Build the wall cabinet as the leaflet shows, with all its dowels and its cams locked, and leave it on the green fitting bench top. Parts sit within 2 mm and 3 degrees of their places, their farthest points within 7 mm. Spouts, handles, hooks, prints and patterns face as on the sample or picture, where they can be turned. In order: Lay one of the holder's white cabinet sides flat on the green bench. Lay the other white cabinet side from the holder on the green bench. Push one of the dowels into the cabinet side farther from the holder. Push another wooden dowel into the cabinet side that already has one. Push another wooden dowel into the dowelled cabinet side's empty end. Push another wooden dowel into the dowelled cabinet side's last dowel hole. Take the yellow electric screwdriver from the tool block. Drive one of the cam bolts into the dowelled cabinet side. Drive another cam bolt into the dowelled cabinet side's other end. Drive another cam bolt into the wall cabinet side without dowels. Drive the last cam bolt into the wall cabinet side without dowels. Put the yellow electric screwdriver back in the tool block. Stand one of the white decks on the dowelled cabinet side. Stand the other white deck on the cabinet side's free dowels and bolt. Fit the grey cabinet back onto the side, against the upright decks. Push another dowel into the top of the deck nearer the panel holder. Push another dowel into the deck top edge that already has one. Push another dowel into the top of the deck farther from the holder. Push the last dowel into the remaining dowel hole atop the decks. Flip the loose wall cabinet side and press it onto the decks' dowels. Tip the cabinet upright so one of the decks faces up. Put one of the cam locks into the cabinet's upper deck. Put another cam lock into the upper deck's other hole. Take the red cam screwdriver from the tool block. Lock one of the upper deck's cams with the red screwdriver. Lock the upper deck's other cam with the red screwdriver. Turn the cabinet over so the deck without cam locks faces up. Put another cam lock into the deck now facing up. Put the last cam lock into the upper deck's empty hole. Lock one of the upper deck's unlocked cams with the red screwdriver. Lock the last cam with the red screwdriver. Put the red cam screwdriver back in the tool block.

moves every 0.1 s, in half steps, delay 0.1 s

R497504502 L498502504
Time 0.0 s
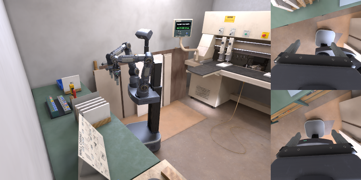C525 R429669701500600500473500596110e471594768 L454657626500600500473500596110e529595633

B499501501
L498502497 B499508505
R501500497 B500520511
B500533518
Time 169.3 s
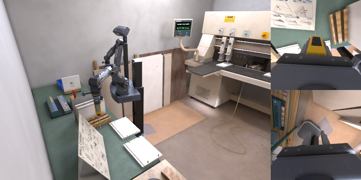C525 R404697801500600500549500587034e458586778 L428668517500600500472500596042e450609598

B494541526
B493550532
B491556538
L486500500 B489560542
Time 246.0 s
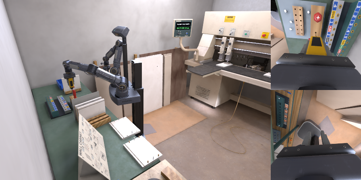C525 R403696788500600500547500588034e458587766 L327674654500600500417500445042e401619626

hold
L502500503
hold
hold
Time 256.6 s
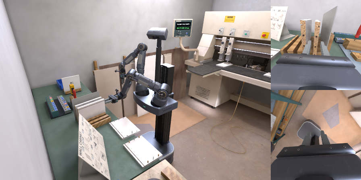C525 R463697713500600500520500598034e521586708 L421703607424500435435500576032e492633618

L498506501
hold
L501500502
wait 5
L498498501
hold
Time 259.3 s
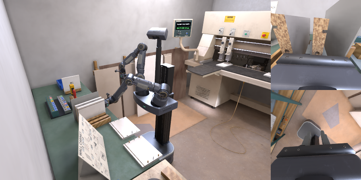C525 R463697713500600500520500598034e521586708 L400704590423500436436501577018e487641609

L511458510507500493500
L523430521518500479500
L535412530526500470500
L543406539532498464500
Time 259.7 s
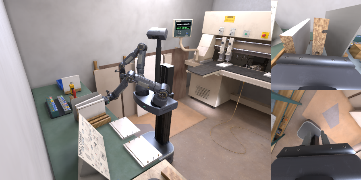C525 R463697713500600500520500598034e521586708 L403697592424513436436500577018e491630605

L549406545534498460500e568402443
L553420547535500457500
L557430549536500456500
L559446553536500456500
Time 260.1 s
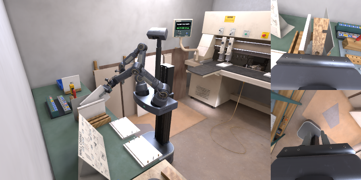C525 R463697713500600500520500598034e521586708 L413679600435552445436500576018e505608593

L560458554536500456500
L560466554536500456500
L558472556536500456500
L556478552537500458500e490514476
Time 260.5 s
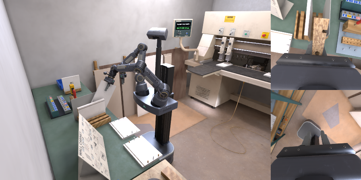C525 R463697713500600500520500598034e521586708 L426669611460585466436500577018e511604586

L556482548536500459500
L553484533531500462500
L555484513525500468500
L556486472516500480500
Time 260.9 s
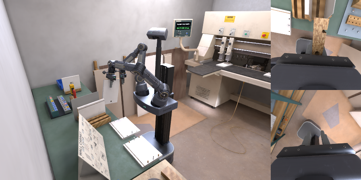C525 R463697713500600500520500598034e521587708 L438665620488599490436500577018e509607582

L557488433507502493500
L557488403502502496500e566474421
L555490388501502497500e572480422
L547492386501504497500
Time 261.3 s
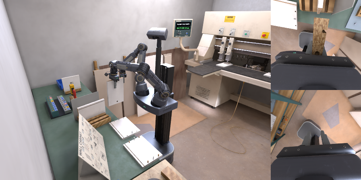C525 R463697713500600500520500598034e521586708 L451663607497600498437500578018e519603568

L543494384
L541494380499502498500
L540496376499502498500
L537496378e561500457
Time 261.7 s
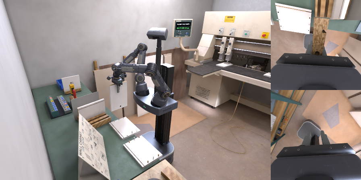C525 R463697713500600500520500598034e521586708 L460662582498600499439500579018e534599556

L536496381499502498500
L536496381499504498500
L536496383
L535496386502502499500
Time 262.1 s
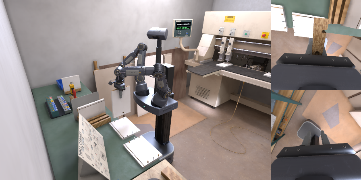C525 R463697713500600500520500598034e521586708 L468662555499600499441500581018e546599548

L532494400
L525494423499502498500
L516496454
L508496479
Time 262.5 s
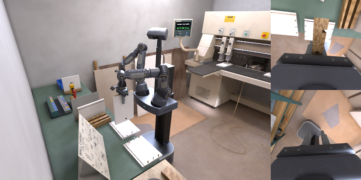C525 R463697713500600500520500598034e521586708 L475662532499600500443500582018e552600545

Le504506491
hold
hold
B500501500
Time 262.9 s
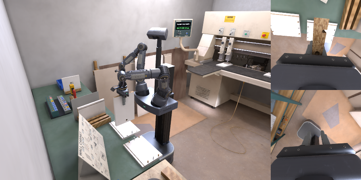C525 R463697713500600500520500598034e520586708 L476662529500600499443500582018e553601543

B500507500
B500517500
B500529501
B500540501
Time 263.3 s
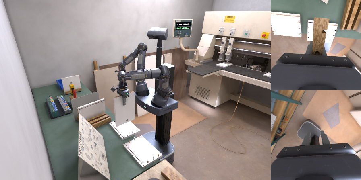C525 R464697711500600500520500598034e523586705 L477662527500600499443501582018e555601540

B499549501
B499557502
B499562502
B500566502
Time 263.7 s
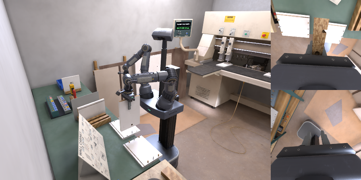C525 R475697694500600500520500598034e534586689 L489662510500600499442501582018e567601524

B500565502
B499564502
B499559501
B499551501
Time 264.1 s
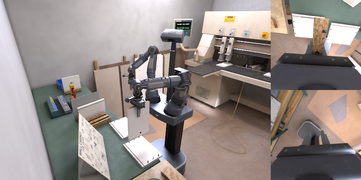C525 R491697669500600500519500598034e550586665 L505662486500600499442501581018e583601500

B500542501
B500532501
B500522501
B500510501
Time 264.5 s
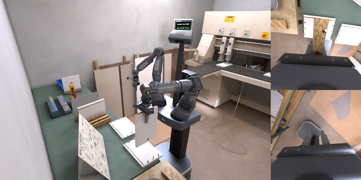C525 R502697654500600500519500598034e560586649 L517662470499600499442500581018e594601485

hold
hold
hold
hold
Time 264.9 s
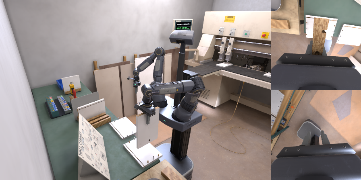C525 R503697652500600500519500598034e561586647 L518662468500600499442501581018e596601483

R503480489501494502466 L509502485
R501462476500488504500 L515508472
R501440457500480507500 L524518452
R502428440501474509500 L529524437502502499500
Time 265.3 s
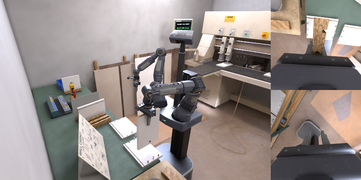C525 R503693649498600500514500599034e566587648 L519664465500600499442501581018e596602482

R504428424501470509500 L530528432
R505438414498468508500 L527528441
R507450406496468509500 L517528463
R510460399496468509500 L510526482
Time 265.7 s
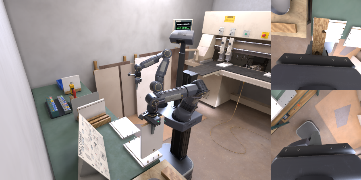C525 R503678633492600500493500600000e579592653 L525670451500600500442500582018e598605478

R513472395496468509500 L505514497
R514482390496470509500
R514490387495470508500
R515496389494472506500
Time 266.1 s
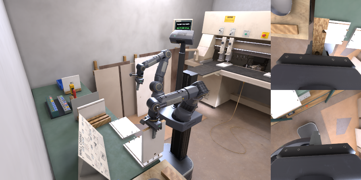C525 R505672611485599496470499595000e576594657 L526675448500600500442500582018e599606477

R517502391494474506500
R518508390494474506500
R517512388494474506500
R517514388493474507500
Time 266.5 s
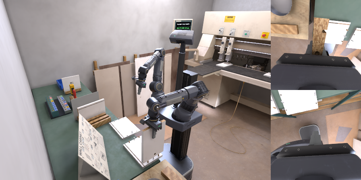C525 R509672587481598491452499588000e560589655 L526675448500600500442500582018e599606477

R519518387493474507500
R522520387493474504500
R523524389493474504500
R521524390492474505500
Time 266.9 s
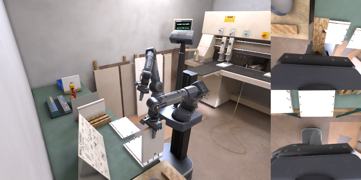C525 R512675563479596484436499577000e536586643 L526675448500600500442500582018e599606477

R522524392492476505500
R522526392493476504500
R521528395493476504500
R521530395492476505500
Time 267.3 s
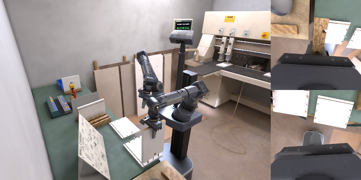C525 R516681539479595475423500564000e516589622 L526675448500600500442500582018e599606477

R523530394492474505500
R523530394493472504500 L502494503500502500500
R522530396492472503500
R524528395490472504500
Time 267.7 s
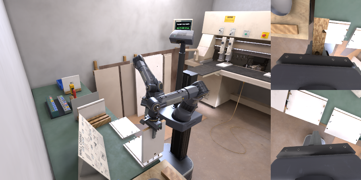C525 R521687516482593467412500548000e508596600 L526675448500600500443500582018e599606477

R522526396489472505500e486548417
R526526394489470505500
R525524397489468502500
R523520405489468502500
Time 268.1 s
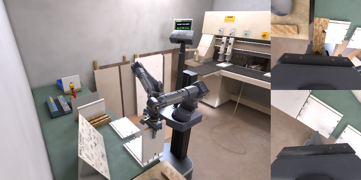C525 R527693493487590458404500529000e506606582 L526675448500600500443500582018e599606477

R519512429489474502500
R514506454492482503500
R507502477496490500500 L500494504
R501502494
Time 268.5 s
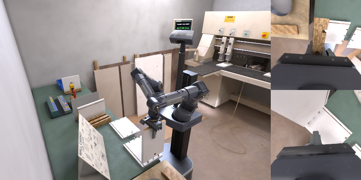C525 R531696476495587451401500510000e505614571 L526675448500600500443500582018e599606477

hold
hold
R499498503
hold
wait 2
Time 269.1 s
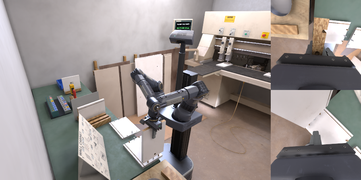C525 R531697475496587450400500509000e505615571 L526675448500600500443500582018e599606477

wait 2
R499496506 L500492504
hold
R499498506
R500498504
hold
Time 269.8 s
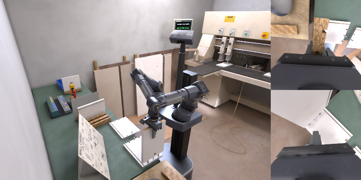C525 R531697476496587450400500509000e505615571 L526674448500600500443500582018e599606477

R502498503
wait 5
L500498504
L500502507500498500500
L500506507498498501500
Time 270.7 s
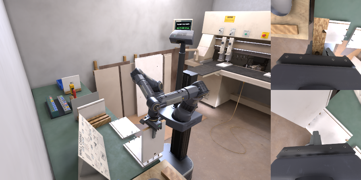C525 R531697476496587450400500509000e505615571 L526675449500600500443500582018e599606477

L500506504
L501506502
L502506503
L502506503
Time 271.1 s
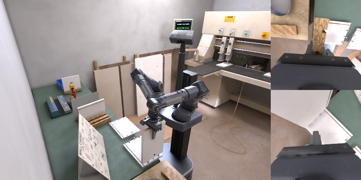C525 R531697476496587450400500509000e505615571 L526677449499600499442500582018e599606477

L502506503
L501506502e498512489
L501506502e498512489
L502506503e496506493
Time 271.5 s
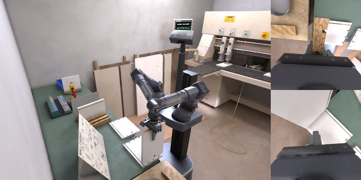C525 R531697476496587450400500509000e505615571 L526679449499600499442500582018e599607476

L502508503
hold
hold
hold
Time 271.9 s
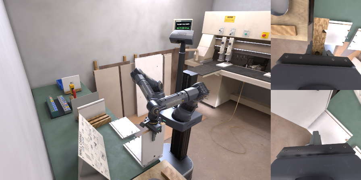C525 R531697476496587450400500509000e505615571 L526680449499600499443500582018e599607475

L502512503
L502520503
L502526503
L502530503
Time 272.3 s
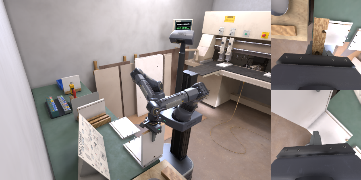C525 R531697476496587450400500509000e505615571 L526681449499600499443500582018e599608475

L502536503
L502540503
L502544503
L503548505
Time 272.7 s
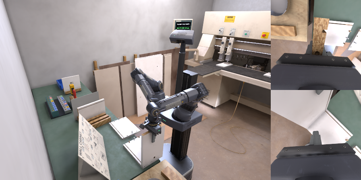C525 R531697476496587450400500509000e505615571 L526683449499600499443500582018e598608474

hold
hold
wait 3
L502536503
L502524503
